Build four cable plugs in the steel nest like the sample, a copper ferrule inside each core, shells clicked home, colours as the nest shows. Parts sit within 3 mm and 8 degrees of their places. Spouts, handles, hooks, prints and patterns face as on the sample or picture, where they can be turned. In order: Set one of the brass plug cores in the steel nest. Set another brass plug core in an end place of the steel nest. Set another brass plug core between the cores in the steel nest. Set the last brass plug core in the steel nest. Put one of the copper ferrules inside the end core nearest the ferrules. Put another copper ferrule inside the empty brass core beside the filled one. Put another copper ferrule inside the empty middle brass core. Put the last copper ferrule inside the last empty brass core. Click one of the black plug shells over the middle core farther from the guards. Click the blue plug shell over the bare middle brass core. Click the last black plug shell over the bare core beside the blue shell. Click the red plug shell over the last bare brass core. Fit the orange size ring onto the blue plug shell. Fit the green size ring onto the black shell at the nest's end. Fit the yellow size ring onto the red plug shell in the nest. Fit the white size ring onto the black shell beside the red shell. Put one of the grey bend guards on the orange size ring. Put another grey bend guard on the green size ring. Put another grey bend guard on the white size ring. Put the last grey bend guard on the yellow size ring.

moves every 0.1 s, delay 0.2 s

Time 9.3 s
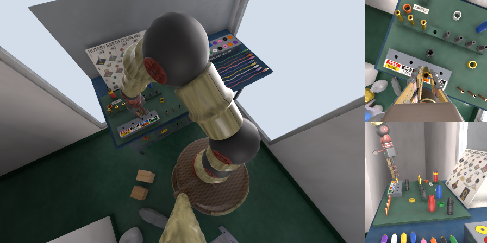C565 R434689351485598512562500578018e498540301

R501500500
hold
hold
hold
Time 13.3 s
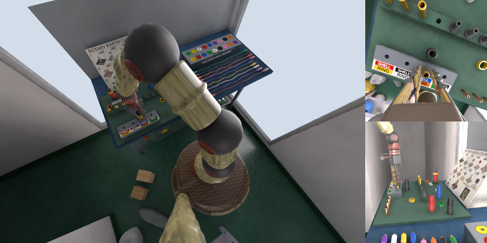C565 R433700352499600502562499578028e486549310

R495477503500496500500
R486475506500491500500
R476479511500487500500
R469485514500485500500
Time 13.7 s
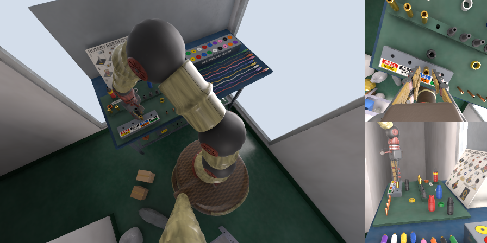C565 R431692353499600502559499581033e489546308

R467492515499483499500
R468495514500483500500
R469497513500483500500
R470497513500483500500
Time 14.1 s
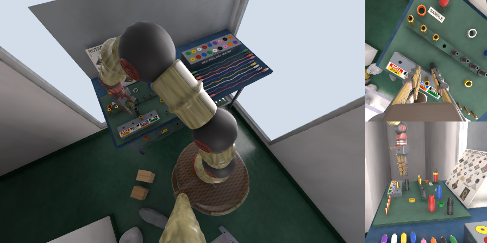C565 R418687359499600501539500592033e484548310

R468500514500482500500
R466502516500483500500
R463506517500485500500
R463511517500488501500
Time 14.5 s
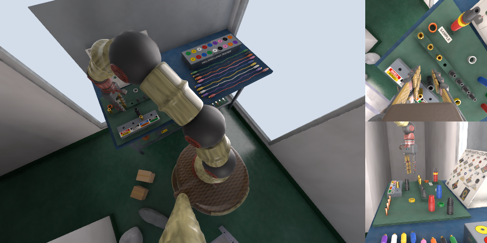C565 R404687365500600500515500599033e475555314

R471517513500493501500
R482521508
R493521503
R500519500
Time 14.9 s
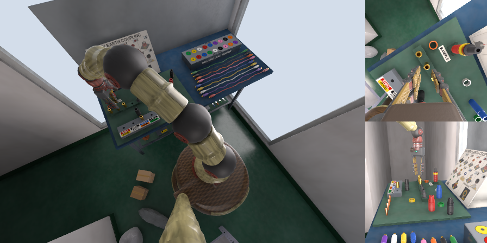C565 R391693372501600499500501600033e466567320

R502513499
R502509499
R501504499
hold
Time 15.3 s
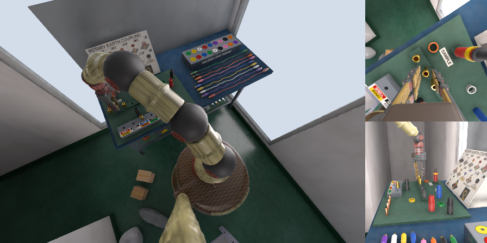C565 R389701372500600500500500600033e462572322

hold
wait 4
R501498500500500500478
R501497500
hold
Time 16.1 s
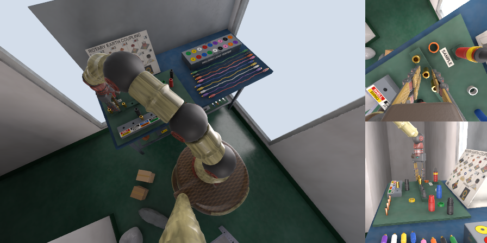C565 R389702372500600500500500600033e462573322

hold
hold
hold
hold
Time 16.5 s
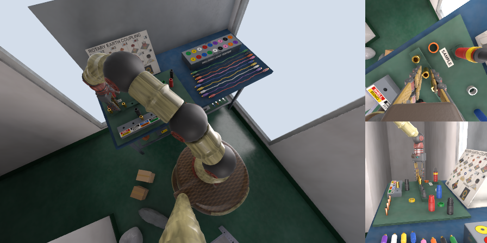C565 R389702372500600500500500600022e462573322

hold
hold
hold
hold
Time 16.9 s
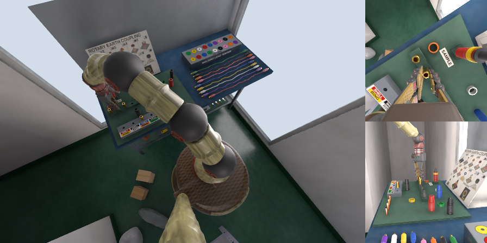C565 R389702372500600500500500600018e462573322

hold
R502494499
R502490499
R501485500
R502482498501501501500
R505477492501504502500
